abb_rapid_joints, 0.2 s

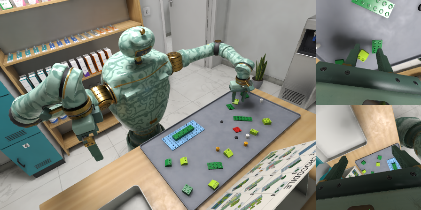R joints 159 60 -109 95 -130 159 -105, 440 -365 1152, -1 -1 -100, -96 29 0, 110. L joints 110 80 -96 111 -124 108 -47, 456 418 871, 0 -1 -100, -68 -73 1, 42. Torso joints 202. Base. Camera 855 -390 1542, -66 42 -62, 61 78 -13
T_ROB_R: MoveAbsJ [158.9,59.6,-108.6,94.6,-129.9,158.9,-105.1], vmax, fine, tool0;
T_ROB_R: g_MoveTo 110.0;
T_ROB_L: MoveAbsJ [110.0,79.9,-95.7,111.1,-123.5,108.2,-46.8], vmax, fine, tool0;
T_ROB_L: g_MoveTo 41.6;
Set_torso [201.7];
Set_base [0.0,0.0,0.0];

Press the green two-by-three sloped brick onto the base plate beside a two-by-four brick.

T_ROB_L: MoveAbsJ [109.1,84.6,-95.1,106.2,-124.5,108.5,-48.5], vmax, fine, tool0;
